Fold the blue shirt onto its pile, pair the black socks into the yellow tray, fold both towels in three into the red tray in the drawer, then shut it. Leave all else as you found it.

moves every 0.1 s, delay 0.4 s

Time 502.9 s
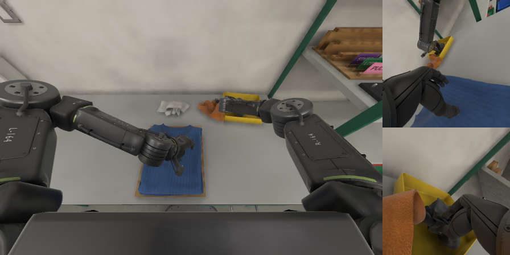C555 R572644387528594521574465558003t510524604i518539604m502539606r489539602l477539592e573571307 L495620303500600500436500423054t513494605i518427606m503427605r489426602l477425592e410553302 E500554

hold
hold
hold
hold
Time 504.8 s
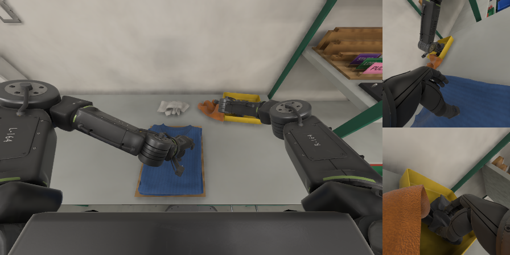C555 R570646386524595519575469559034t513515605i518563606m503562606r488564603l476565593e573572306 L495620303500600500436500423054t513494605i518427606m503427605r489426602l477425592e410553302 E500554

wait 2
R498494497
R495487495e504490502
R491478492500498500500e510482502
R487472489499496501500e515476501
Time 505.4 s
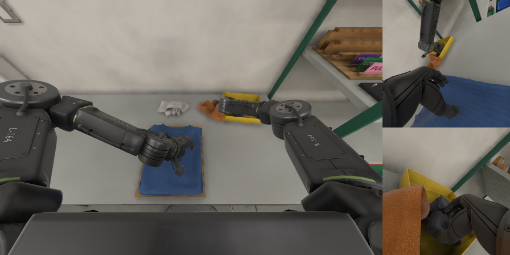C555 R570646386524595519575469559045t513510605i517568605m503568605r490568602l476570592e573572306 L495620303500600500436500423054t513494605i518427606m503427605r489426602l477425592e410553302 E500554

R486467488499492502500e521473499
R486465488498489502500e523471497
R486466488497486502500
R485468487497486503500
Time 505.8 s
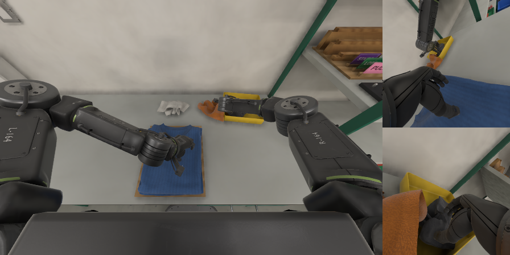C555 R568642385524595519574469559045t513510605i517568605m503568605r490568602l476570592e575569307 L495620303500600500436500423054t513494605i518427606m503427605r489426602l477425592e410553302 E500554

R482471486497485502500
R480474486498484502500
R477477485498483501500
R475478485498483501500
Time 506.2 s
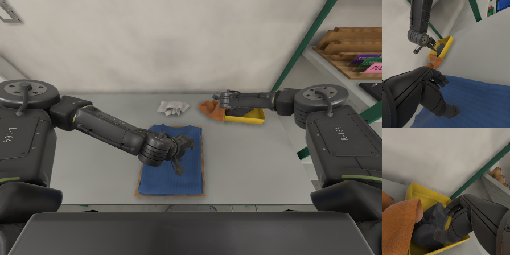C555 R564632382520596520568471567045t513510605i517568605m503568605r490568602l476570592e582559306 L495619303500600500436500423054t513494605i518427606m503427605r489426602l477425592e410553302 E500554

R473480483498484501500e507484496
R471482483498484502500
R469484482498483501500
R468486481498484501500
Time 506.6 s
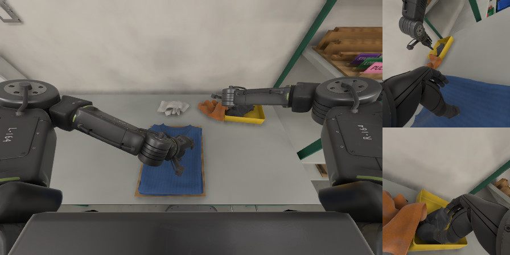C555 R556622377514597521553475581045t513510605i517568605m503568605r490568602l476570592e589553304 L495619303500600500436500423054t513494605i518427606m503427605r489426602l477425592e410553302 E500554

R471489483498486501500
R477493486498489501500
R486496491499493501500
hold
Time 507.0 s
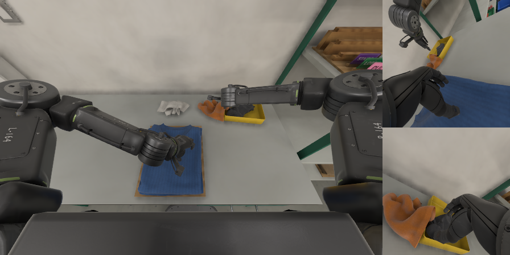C555 R546616372509597521537477590045t513510605i517568605m503568605r490568602l476570592e591548302 L495619303500600500436500423054t513494605i518427606m503427605r489426602l477425592e410553302 E500554

R498499498
hold
hold
hold
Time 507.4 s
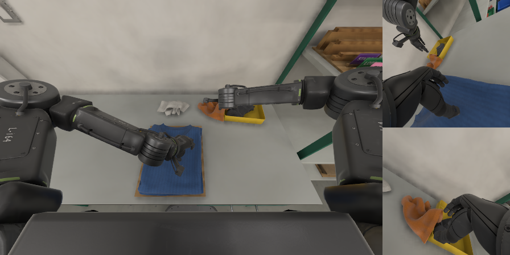C555 R539614367506598520526479594045t513510605i517568605m503568605r490568602l476570592e592546302 L495619303500600500436500423054t513494605i518427606m503427605r489426602l477425592e410553302 E500554

R500500500499498499500t500498500i500503500m500503500r500503500l500503500
R500500502498494498500t500495500i500505500m500505500r500505500l500505500e498497501
R501502504497490496500
R502504506496487495500
R503508506496485495500
R503511506495484495500
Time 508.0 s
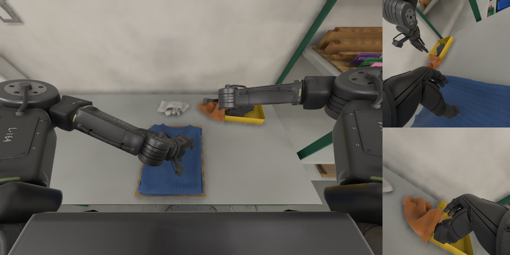C555 R539614367505598520525479595046t513510605i517569605m503569605r490569602l476571592e592546302 L495619303500600500436500423054t513494605i518427606m503427605r489426602l477425592e410553302 E500554

R503514505495484494500
R502516505495484494500e496500502
R502518505495484494500
R502520504495484494500
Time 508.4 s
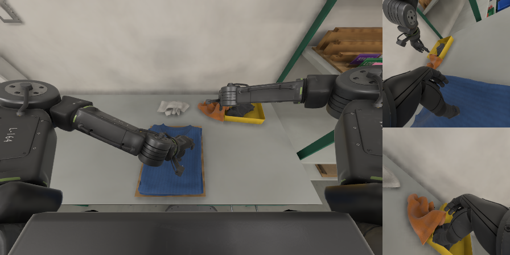C555 R539617370508598516509483598055t513506605i518573605m503573605r490573602l476575592e592545302 L495620303500600500436500423054t513494605i518427606m503427605r489426602l477425592e410553302 E500554

R502521504495484494500
R503523504496484495500
R503525503496484495500e495516504
R503526503496485495500e495518503
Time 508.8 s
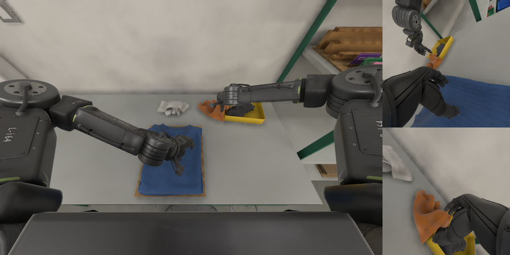C555 R540622372512599512489490599055t513505605i518573605m503573605r490573602l476575592e591545302 L495619303500600500436500423054t513494605i518427606m503427605r489426602l477425592e410553302 E500554

R502530501497487494500e493519503
R502532501499490494500e492524503
R501531500501493495500e494527501
R501527500502496496500
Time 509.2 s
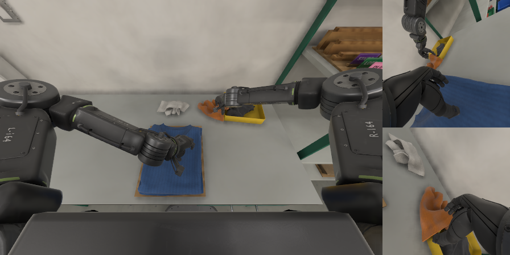C555 R542629373516598509472495596055t513505605i518573605m503573605r490573602l476575592e590548303 L495619303500600500436500423054t513494605i518427606m503427605r489426602l477425592e410553302 E500554

R501517499
R501508499501499499500
hold
hold
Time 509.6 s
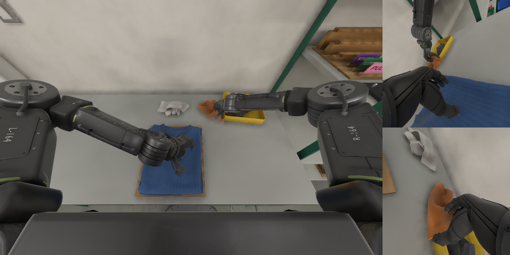C555 R542641374522597510459500591055t513505605i518573605m503573605r490573602l476575592e588556304 L495620303500600500436500423054t513494605i518427606m503427605r489426602l477425592e410553302 E500554

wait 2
R500502499
R500505499
R500510500
R500513500
R499516500
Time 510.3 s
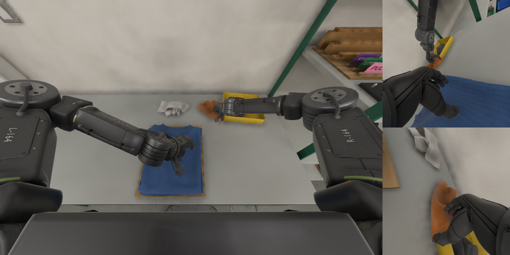C555 R543644374523597511458500591055t513505605i518573605m503573605r490573602l476575592e587560304 L495620303500600500436500423054t513494605i518427606m503427605r489426602l477425592e410553302 E500554

R500516500
R499514500
R500510500
hold
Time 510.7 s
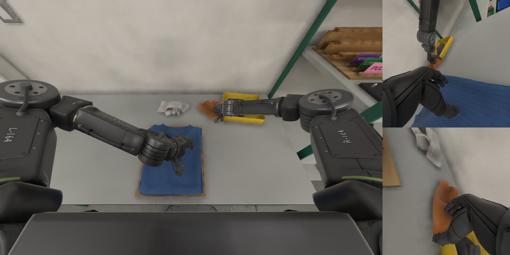C555 R543647374523597511458500591055t513505605i518573605m503573605r490573602l476575592e586562304 L495620303500600500436500423054t513494605i518427606m503427605r489426602l477425592e410553302 E500554

hold
R500500499
hold
hold
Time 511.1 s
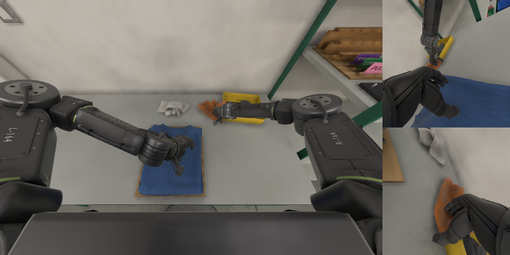C555 R543652375523597511458500591055t513505605i517573605m503573605r490573602l476575592e584566304 L495620303500600500436500423054t513494605i518427606m503427605r489426602l477425592e410553302 E500554

hold
Rt500502500i500497500m500497500r500497500l501498500
Rt500504500i500494500m500495500r500495500l501496500
Rt500504500l500496500
Rt500504500i500495500m500495500r500495500l500496500
Rt500504500i500495500m500495500r500495500l500496500
Rt500504500i500495500m500495500r500495500l500496500
